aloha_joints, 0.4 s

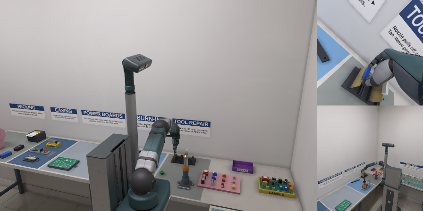R joints -92 60 59 24 1, 13 753 104, -1 0 -100, -3 100 0, 23, tips 15 20 125, 15 73 125, 7 43 74. Torso joints 589. Base. Camera 452 -876 969, -31 90 -29, 95 32 -3
[-1.613, 1.044, 1.032, 0.418, 0.013, 0.24, 0.015, 0.020, 0.125, 0.015, 0.073, 0.125, 0.007, 0.043, 0.074, 0.589, 0.000, 0.000, 0.000]

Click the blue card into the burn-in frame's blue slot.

[-1.612, 1.030, 1.031, 0.433, 0.013, 0.06, 0.017, 0.038, 0.120, 0.018, 0.054, 0.121, 0.007, 0.043, 0.069, 0.590, 0.000, 0.000, -0.001]
